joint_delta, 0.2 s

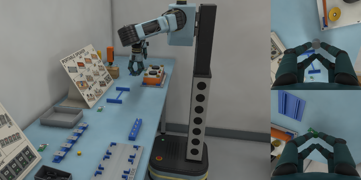R joints 35 72 -57 126 71 -85 116, 341 -271 97, -8 2 -100, 39 -92 -5, 10, tips 18 -14 131, 19 13 130, -19 5 131, -19 -7 131. L joints 77 45 -105 132 -115 84 -102, 311 131 101, 4 8 -100, -98 22 -2, 19, tips 19 18 130, 19 -17 131, -19 -4 131, -19 7 131. Torso joints 756. Base. Camera -22 1562 597, 21 -90 -39, -97 -22 -1

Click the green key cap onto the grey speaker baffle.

R474574524496554528674490t500505498i500492497m500490496r500509496 L506329502456513530463485t500495498i500509497m500511495r500489495 B500500500
